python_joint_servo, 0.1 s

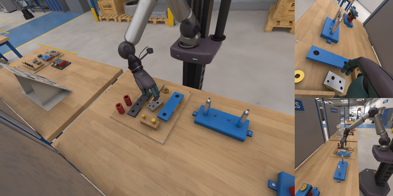R joints 21 33 12 94 39 54 -104, 549 17 79, 0 1 -100, 36 93 1, 58, tips 15 10 124, 24 83 125, 6 84 125, -10 40 66, -22 39 59. Torso joints 651. Base. Camera 905 339 575, -48 -48 -73, -56 81 -17
arm.servo_j([0.359, 0.577, 0.207, 1.636, 0.680, 0.937, -1.811])
arm.gripper.move(0.058)
arm.move_thumb(0.015, 0.010, 0.124)
arm.move_index(0.024, 0.083, 0.125)
arm.move_middle(0.006, 0.084, 0.125)
arm.move_ring(-0.010, 0.040, 0.066)
arm.move_little(-0.022, 0.039, 0.059)
torso.move(0.651)
base.move(0.000, 0.000, 0.000)

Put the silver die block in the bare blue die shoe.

arm.servo_j([0.336, 0.637, 0.229, 1.593, 0.660, 0.947, -1.850])
arm.move_index(0.024, 0.084, 0.125)
arm.move_ring(-0.010, 0.041, 0.066)
arm.move_little(-0.021, 0.040, 0.059)
